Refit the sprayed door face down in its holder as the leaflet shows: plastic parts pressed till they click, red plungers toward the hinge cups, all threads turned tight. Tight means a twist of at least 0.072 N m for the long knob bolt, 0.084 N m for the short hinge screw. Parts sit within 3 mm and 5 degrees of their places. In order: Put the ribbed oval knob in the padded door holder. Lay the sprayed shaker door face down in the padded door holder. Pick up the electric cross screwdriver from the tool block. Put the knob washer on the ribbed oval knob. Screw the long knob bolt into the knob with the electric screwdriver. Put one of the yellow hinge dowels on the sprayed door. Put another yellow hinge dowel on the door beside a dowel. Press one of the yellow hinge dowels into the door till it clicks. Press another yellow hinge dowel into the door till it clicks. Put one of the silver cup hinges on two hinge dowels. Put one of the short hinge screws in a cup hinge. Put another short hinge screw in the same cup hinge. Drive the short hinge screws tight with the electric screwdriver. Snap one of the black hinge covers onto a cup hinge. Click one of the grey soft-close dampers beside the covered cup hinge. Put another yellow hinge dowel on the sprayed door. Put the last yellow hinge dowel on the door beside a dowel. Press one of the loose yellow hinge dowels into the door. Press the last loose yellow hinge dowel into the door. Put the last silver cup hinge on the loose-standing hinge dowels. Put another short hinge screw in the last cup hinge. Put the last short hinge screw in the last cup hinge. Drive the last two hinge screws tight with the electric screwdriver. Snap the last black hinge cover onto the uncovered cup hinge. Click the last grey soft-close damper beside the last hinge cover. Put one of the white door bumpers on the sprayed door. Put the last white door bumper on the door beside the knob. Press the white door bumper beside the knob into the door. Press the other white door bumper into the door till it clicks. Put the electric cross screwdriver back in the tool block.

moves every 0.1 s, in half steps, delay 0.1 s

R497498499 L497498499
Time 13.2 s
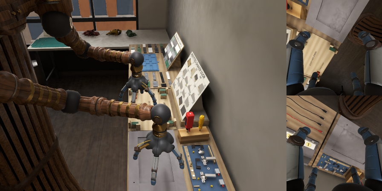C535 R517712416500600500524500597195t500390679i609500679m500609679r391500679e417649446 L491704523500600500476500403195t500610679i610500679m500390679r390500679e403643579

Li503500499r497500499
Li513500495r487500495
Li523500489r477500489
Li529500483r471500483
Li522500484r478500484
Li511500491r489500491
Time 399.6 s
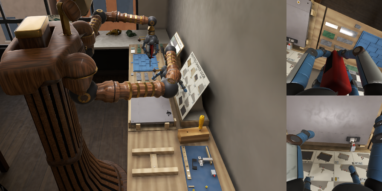C535 R546727600501600501562499578168t500406679i645500658m500593679r354500657e533665496 L515706701498600500407498538035t500530676i527498676m499475676r473501676e413621684

R500512428t500507500m500489500
R500510428499498503500t500508500m500488500
R500510428t500508500m500488500e509516442
R500510428t500508500m500488500e509512440
R500510428498498501500t500508500m500488500e505514441
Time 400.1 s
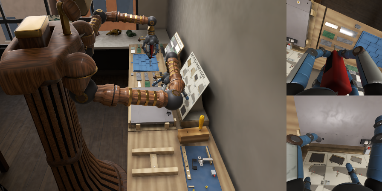C535 R547731581501600500561499579137t500417679i645500658m500574679r354500657e537671477 L515706701498600500407498538035t500530676i527498676m499475676r473501676e413621684

R502510427t500508500m500488500e503514442
R503510429498498501500t500508500m500488500e500514441
R505510428t500510500m500488500e498514441
R505510428499498503500t500512500m500488500e496512440
R505510428t500512500m500487497e494512441
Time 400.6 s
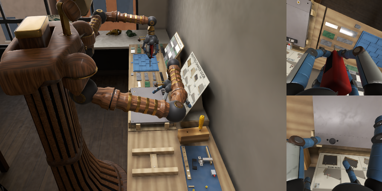C535 R548734562501600500560499580105t500431679i645500658m500556679r354500657e537675458 L515706701498600500407498538035t500530676i527498676m499475676r473501676e413621684

R506510428500498500500t500512500m500487492e494510441
R509510429t500512500m500489489e492510441
R511510428498498501500t500512499m500489487e491506444
R511510428t500512494m500489492
R512510430t500511489m500489496
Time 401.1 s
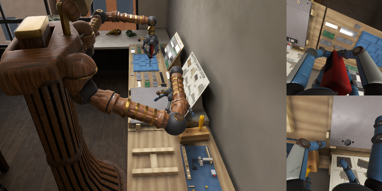C535 R550737543501600500558499581065t500451679i645500658m500536667r354500657e535678440 L515706701498600500407498538035t500530676i527498676m499475676r473501676e413621684

R512510430500498500500t500510488m500490499
R512510430t500512490m500489499
R511510428t500510495m500494500e483500446
R511510428498498501500t500507498m500495500e484496448
R513510430t500504500e480500450
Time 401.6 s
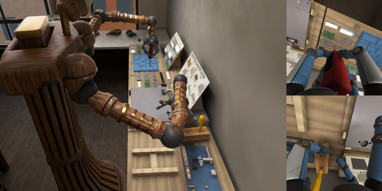C535 R554740524501600501557499582030t500470663i645500658m500520663r354500657e530680422 L515706701498600500407498538035t500530676i527498676m499475676r473501676e413621684

R512512430t500504500e476506451
R512510430500498500500t500504500e476502451
R512510430t500506500e476500451
R513510428t500505500e475500454
R511510428t500501499m500498499r500500501e474500456
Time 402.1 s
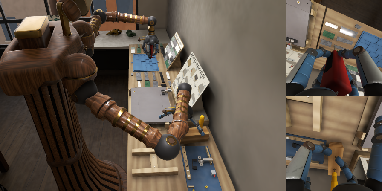C535 R558744506501600500555499583021t500478663i645500658m500518663r354500657e523680407 L515706701498600500407498538035t500530676i527498676m499475676r473501676e413621684

R512510430500498500500t500502500m500500499e473498459
R512510430t500502500e473498461
R513510430498498501500m500501500
R516510431
R518510430500498500500
